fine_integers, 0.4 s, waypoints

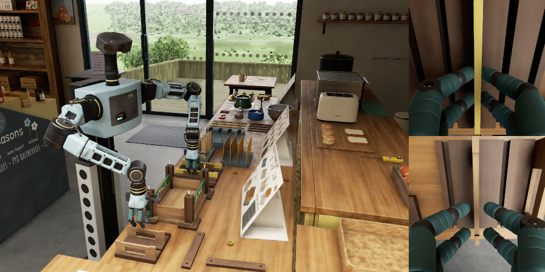R 464 -339 874, 0 0 -100, 25 -97 0, 15, tips 19 -16 131, 19 16 131, -19 16 131, -19 -16 131. L 349 248 821, 0 0 -100, 25 -97 0, 2, tips 19 10 130, 19 -8 131, -19 -8 131, -19 10 131. Base. Camera 1259 -1248 1676, -46 82 -35, 87 49 0
46360,-33873,87410,31151,4010,27,1549,1892,-1567,13090,1857,1602,13092,-1857,1605,13093,-1857,-1587,13105,34910,24848,82096,31140,3966,-33,169,1870,968,12977,1857,-821,13083,-1857,-798,13087,-1857,981,13140,0,0,0

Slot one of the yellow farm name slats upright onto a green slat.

46345,-33880,87388,31063,4135,96,1553,1891,-1587,13096,1857,1557,13082,-1857,1559,13084,-1857,-1549,13122,34898,24835,83606,31105,4167,57,0,1870,-1173,11786,1857,2539,10777,-1857,2377,10784,-1857,-2403,10823,-83,-29,4
